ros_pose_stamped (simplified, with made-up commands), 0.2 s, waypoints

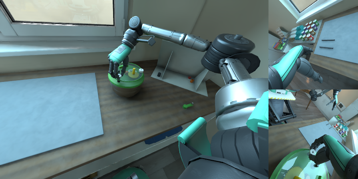R 503 -235 157, -3 2 -100, -21 98 3, 16, tips 14 31 124, 23 60 125, 7 63 125, -10 41 58, -22 41 53. L 388 428 212, 0 0 -100, -86 -51 0, 96, tips 15 12 123, 21 -106 124, 4 -106 125, -13 -107 122, -28 -104 102. Base. Head -35 35. Camera 160 -50 449, 54 -47 -70, -56 -82 12
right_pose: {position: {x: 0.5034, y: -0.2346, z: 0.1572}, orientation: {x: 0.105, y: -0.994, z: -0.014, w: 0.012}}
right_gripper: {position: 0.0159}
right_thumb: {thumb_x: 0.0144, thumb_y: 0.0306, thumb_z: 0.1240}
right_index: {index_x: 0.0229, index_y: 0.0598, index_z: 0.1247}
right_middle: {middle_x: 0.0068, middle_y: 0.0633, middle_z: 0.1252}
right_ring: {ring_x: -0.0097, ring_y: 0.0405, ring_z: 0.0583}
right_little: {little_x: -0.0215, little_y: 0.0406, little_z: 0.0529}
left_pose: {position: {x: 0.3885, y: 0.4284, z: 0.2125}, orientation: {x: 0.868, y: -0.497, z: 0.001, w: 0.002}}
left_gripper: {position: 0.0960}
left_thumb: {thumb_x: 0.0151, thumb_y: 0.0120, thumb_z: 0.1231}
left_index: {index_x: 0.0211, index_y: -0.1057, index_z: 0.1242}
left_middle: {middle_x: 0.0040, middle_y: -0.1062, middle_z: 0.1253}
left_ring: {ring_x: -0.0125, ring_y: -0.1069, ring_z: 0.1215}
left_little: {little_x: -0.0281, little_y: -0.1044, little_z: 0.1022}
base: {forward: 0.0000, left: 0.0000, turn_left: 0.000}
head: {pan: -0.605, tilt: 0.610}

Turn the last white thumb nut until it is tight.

right_pose: {position: {x: 0.5045, y: -0.2331, z: 0.1559}, orientation: {x: -0.141, y: -0.990, z: -0.016, w: 0.005}}
right_gripper: {position: 0.0011}
right_thumb: {thumb_x: 0.0155, thumb_y: 0.0495, thumb_z: 0.1180}
right_index: {index_x: 0.0218, index_y: 0.0532, index_z: 0.1226}
right_middle: {middle_x: 0.0058, middle_y: 0.0527, middle_z: 0.1210}
right_ring: {ring_x: -0.0098, ring_y: 0.0414, ring_z: 0.0567}
right_little: {little_x: -0.0214, little_y: 0.0414, little_z: 0.0514}
left_pose: {position: {x: 0.3888, y: 0.4285, z: 0.2122}, orientation: {x: 0.868, y: -0.497, z: 0.001, w: 0.002}}
